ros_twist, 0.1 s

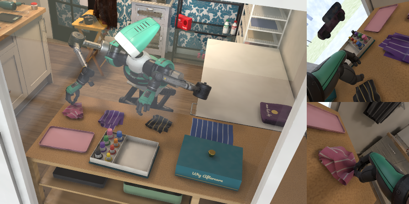R 601 -133 836, 8 -3 -100, 93 -35 8, 0, tips 16 43 122, 23 53 124, 6 52 124, -10 43 56, -22 41 51. L 466 325 929, -1 -1 -100, -100 -7 1, 34, tips 15 -23 125, 24 -71 125, 6 -71 125, -10 -40 66, -22 -39 59. Base. Camera 1556 1143 1993, -67 -46 -59, -60 79 7

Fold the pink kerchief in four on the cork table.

right_twist: {linear: {x: 0.033, y: 0.051, z: 0.115}, angular: {x: -0.02, y: -0.10, z: 0.20}}
right_gripper: {position: 0.000}
right_thumb: {thumb_x: 0.000, thumb_y: 0.000, thumb_z: 0.000}
right_index: {index_x: 0.000, index_y: 0.000, index_z: 0.000}
right_middle: {middle_x: 0.000, middle_y: 0.000, middle_z: 0.000}
right_ring: {ring_x: 0.000, ring_y: 0.000, ring_z: 0.000}
right_little: {little_x: 0.000, little_y: 0.000, little_z: 0.000}
left_twist: {linear: {x: 0.000, y: 0.000, z: 0.000}, angular: {x: 0.00, y: 0.00, z: 0.00}}
left_gripper: {position: 0.034}
left_thumb: {thumb_x: 0.000, thumb_y: 0.000, thumb_z: 0.000}
left_index: {index_x: 0.000, index_y: 0.000, index_z: 0.000}
left_middle: {middle_x: 0.000, middle_y: 0.000, middle_z: 0.000}
left_ring: {ring_x: 0.000, ring_y: 0.000, ring_z: 0.000}
left_little: {little_x: 0.000, little_y: 0.000, little_z: 0.000}
cmd_vel: {linear: {x: 0.000, y: 0.000}, angular: {z: 0.00}}
